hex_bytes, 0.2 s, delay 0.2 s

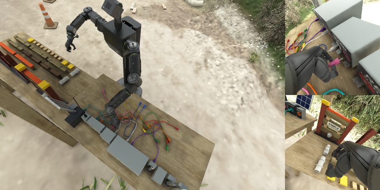R -628 1011 1110, 20 97 -16, -63 0 -77, 15, tips 14 20 91, 14 59 92, 6 37 62, -8 34 56, -18 33 50. L -145 1147 375, -27 95 -14, -82 -15 55, 3, tips 15 -28 89, 15 -50 91, 6 -38 53, -9 -36 47, -18 -35 43. Base. Camera 1182, 8 85 52, 100 -9 0

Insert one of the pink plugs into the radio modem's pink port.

800800800800800800D008008008008008008008008008008008008008008008008327FA813800800800FFF800800800800800800800800800800800800800800800800800800
